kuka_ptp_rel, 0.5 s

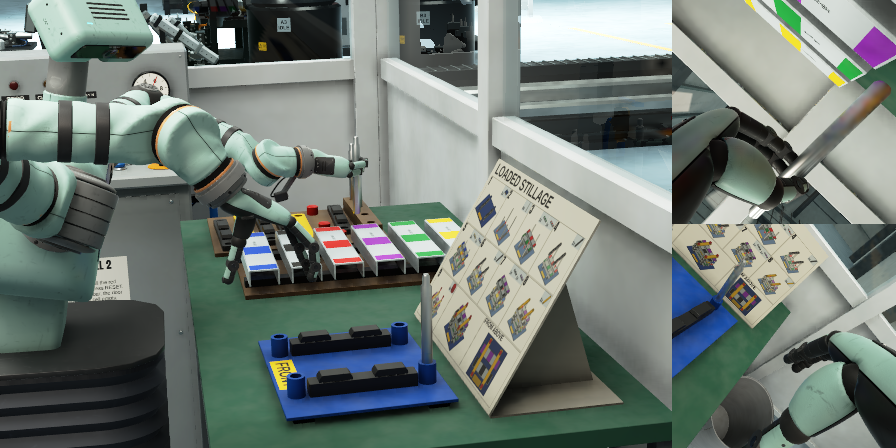R joints 77 147 -66 131 132 -55 22, 334 -445 245, -1 0 -100, 100 0 -1, 81, tips 13 -10 103, 18 89 104, 3 90 105. L joints 56 94 -62 115 4 -61 37, 594 459 181, 63 77 -6, -77 63 7, 11, tips 13 -27 104, 18 -52 106, 4 -52 106. Torso joints 191. Base. Camera 227 -1733 648, 14 96 -26, 99 -15 -3

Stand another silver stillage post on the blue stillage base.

R: PTP_REL {A1 0.09, A2 0.10, A3 0.17, A4 -0.08, A5 0.27, A6 -0.22, A7 -0.04}
L: PTP_REL {A1 2.59, A2 -3.76, A3 -1.41, A4 15.65, A5 2.36, A6 -10.30, A7 -2.04}
L: GRIP(0.0)
SET_torso({t1 -1.0})
